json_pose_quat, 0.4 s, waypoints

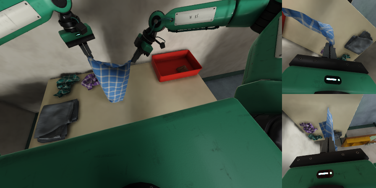R 555 -86 425, -3 57 -82, -100 -6 0, 2. L 560 129 488, -8 -3 -100, -37 93 0, 2. Base. Head -14 60. Camera 121 -17 801, 48 -12 -87, -25 -97 0
{"right": {"position": [0.555, -0.086, 0.425], "rotation": [0.206, -0.694, 0.655, 0.219], "gripper": 0.002}, "left": {"position": [0.560, 0.129, 0.488], "rotation": [0.041, 0.189, -0.981, 0.010], "gripper": 0.002}, "base": [0.000, 0.000, 0.000], "head": [-0.249, 1.049]}

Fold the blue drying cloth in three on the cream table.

{"right": {"position": [0.572, -0.094, 0.462], "rotation": [0.169, -0.710, 0.659, 0.180], "gripper": 0.000}, "left": {"position": [0.576, 0.129, 0.485], "rotation": [0.047, 0.288, -0.956, 0.015], "gripper": 0.004}}
